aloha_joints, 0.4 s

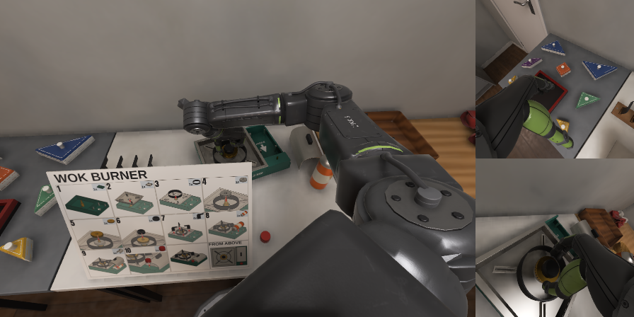R joints 71 43 -86 97 49 -110 137, 486 -300 92, 1 -1 -100, 9 -100 1, 51, tips 14 13 124, 25 79 125, 7 80 125, -10 40 62, -21 39 56. L joints 74 41 -35 72 55 -98 52, 615 331 321, -4 -41 -91, -84 -48 25, 96, tips 15 12 123, 21 -106 124, 4 -106 125, -13 -107 122, -28 -104 102. Torso joints 471. Base. Head -36 51. Camera 86 -44 614, 51 -37 -78, -59 -81 0
[1.296, 0.714, -0.613, 1.254, 0.954, -1.703, 0.903, 1.00, 0.015, 0.012, 0.123, 0.021, -0.106, 0.124, 0.004, -0.106, 0.125, -0.013, -0.107, 0.122, -0.028, -0.104, 0.102, 1.235, 0.752, -1.501, 1.696, 0.857, -1.927, 2.383, 0.53, 0.014, 0.013, 0.124, 0.025, 0.079, 0.125, 0.007, 0.080, 0.125, -0.010, 0.040, 0.062, -0.021, 0.039, 0.056, 0.471, 0.000, 0.000, 0.000, -0.627, 0.888]

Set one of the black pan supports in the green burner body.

[1.293, 0.715, -0.613, 1.258, 0.955, -1.702, 0.905, 1.00, 0.015, 0.012, 0.123, 0.021, -0.106, 0.124, 0.004, -0.106, 0.125, -0.013, -0.107, 0.122, -0.028, -0.104, 0.102, 1.326, 0.782, -1.560, 1.761, 0.898, -1.908, 2.356, 0.32, 0.015, 0.027, 0.124, 0.024, 0.067, 0.125, 0.007, 0.067, 0.125, -0.010, 0.040, 0.067, -0.021, 0.039, 0.060, 0.473, 0.000, 0.000, 0.000, -0.626, 0.887]
